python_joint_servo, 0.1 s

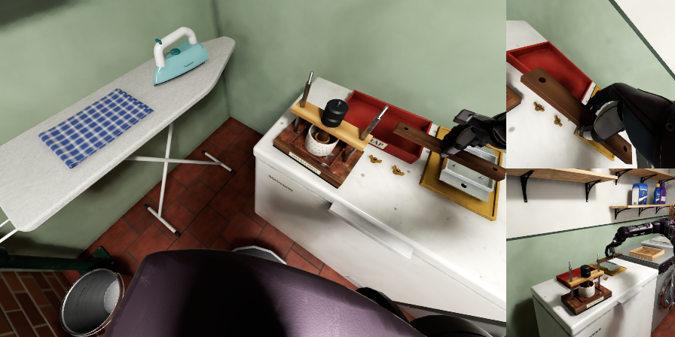R joints 120 75 -124 112 61 -65 67, 490 -360 190, 0 0 -100, 92 -38 0, 28, tips 13 19 105, 20 59 105, 5 60 105, -8 35 49, -18 34 44. Torso joints 699. Base. Head 15 60. Camera 115 14 553, 47 13 -87, 27 -96 0
arm.servo_j([2.096, 1.317, -2.157, 1.963, 1.066, -1.141, 1.164])
arm.gripper.move(0.028)
arm.move_thumb(0.013, 0.019, 0.105)
arm.move_index(0.020, 0.059, 0.105)
arm.move_middle(0.005, 0.060, 0.105)
arm.move_ring(-0.008, 0.035, 0.049)
arm.move_little(-0.018, 0.034, 0.044)
torso.move(0.699)
base.move(0.000, 0.000, 0.000)
head.move(0.269, 1.056)

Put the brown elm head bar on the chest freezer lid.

arm.servo_j([2.016, 1.479, -2.126, 1.983, 1.010, -1.084, 1.052])
arm.gripper.move(0.014)
arm.move_thumb(0.013, 0.026, 0.103)
arm.move_index(0.019, 0.055, 0.104)
arm.move_middle(0.005, 0.057, 0.104)
arm.move_little(-0.018, 0.034, 0.043)
